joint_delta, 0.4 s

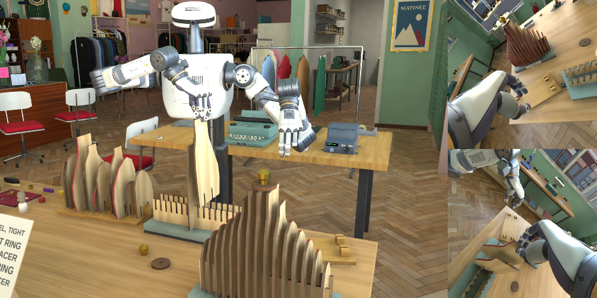R joints 90 3 -74 76 96 -67 -13, 511 181 406, -3 5 -100, 8 100 4, 1, tips 16 40 124, 21 57 123, 4 55 122, -10 40 67, -22 39 60. L joints 4 43 26 125 44 -101 15, 440 440 293, 0 0 -100, -98 -17 0, 23, tips 15 -28 124, 23 -66 126, 6 -66 125, -10 -40 66, -21 -39 59. Torso joints 766. Base. Camera 1703 600 637, -93 -27 -26, -28 96 -1

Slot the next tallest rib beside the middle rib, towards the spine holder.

R498501501495500499493499t501509497i500495498m501496498r500500500l500500499 L500500500500500500500501t500501500i499500500m500500500r500500501l500500500 B500500500
